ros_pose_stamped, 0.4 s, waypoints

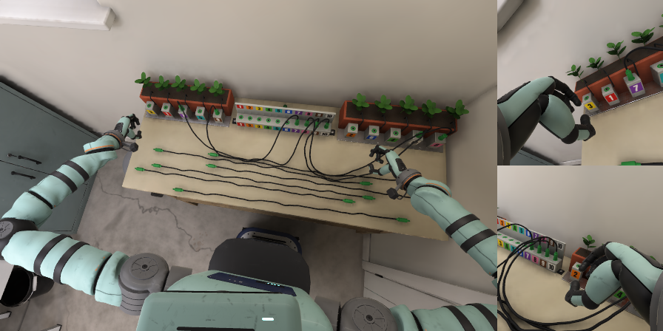R 479 -293 150, 15 58 -80, 97 5 22, 11, tips 14 23 91, 14 56 92, 6 36 62. L 485 504 152, 29 -13 -95, -91 -34 -23, 10, tips 15 -23 90, 14 -55 91, 6 -36 62. Base. Camera 195 -36 940, 25 15 -96, 18 -98 -10
right_pose: {position: {x: 0.4786, y: -0.2931, z: 0.1499}, orientation: {x: -0.628, y: -0.711, z: -0.283, w: 0.143}}
right_gripper: {position: 0.0107}
right_thumb: {thumb_x: 0.0142, thumb_y: 0.0227, thumb_z: 0.0907}
right_index: {index_x: 0.0145, index_y: 0.0556, index_z: 0.0920}
right_middle: {middle_x: 0.0056, middle_y: 0.0364, middle_z: 0.0622}
left_pose: {position: {x: 0.4851, y: 0.5040, z: 0.1518}, orientation: {x: -0.804, y: 0.573, z: -0.156, w: 0.032}}
left_gripper: {position: 0.0102}
left_thumb: {thumb_x: 0.0146, thumb_y: -0.0230, thumb_z: 0.0902}
left_index: {index_x: 0.0144, index_y: -0.0553, index_z: 0.0915}
left_middle: {middle_x: 0.0055, middle_y: -0.0361, middle_z: 0.0621}
base: {forward: 0.0000, left: 0.0000, turn_left: 0.000}

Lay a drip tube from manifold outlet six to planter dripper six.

right_pose: {position: {x: 0.4558, y: -0.3256, z: 0.1383}, orientation: {x: -0.648, y: -0.754, z: -0.100, w: 0.047}}
right_gripper: {position: 0.0109}
right_thumb: {thumb_x: 0.0143, thumb_y: 0.0232, thumb_z: 0.0907}
right_middle: {middle_x: 0.0055, middle_y: 0.0364, middle_z: 0.0616}
left_pose: {position: {x: 0.4634, y: 0.4977, z: 0.1434}, orientation: {x: -0.764, y: 0.639, z: -0.022, w: 0.087}}
left_gripper: {position: 0.0101}
left_thumb: {thumb_x: 0.0147, thumb_y: -0.0230, thumb_z: 0.0902}
left_index: {index_x: 0.0144, index_y: -0.0552, index_z: 0.0915}
left_middle: {middle_x: 0.0047, middle_y: -0.0361, middle_z: 0.0623}
